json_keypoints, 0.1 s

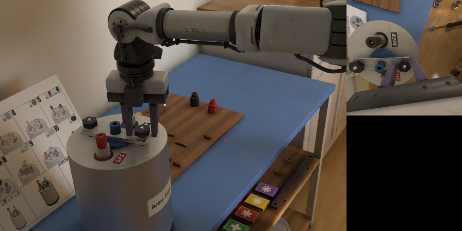R 597 330 295, 0 -1 -100, -97 -25 0, 41. Base. Camera 215 1001 776, 36 -78 -51, -92 -39 -5
{"arm": {"points": [596.8, 330.6, 415.1, 626.7, 337.4, 295.2, 568.0, 322.3, 295.0]}, "base": [0.0, 0.0, 0.000]}

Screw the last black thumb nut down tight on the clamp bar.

{"arm": {"points": [596.5, 330.5, 415.1, 607.3, 332.4, 295.1, 587.4, 327.3, 295.0]}, "base": [-0.2, 0.1, 0.000]}
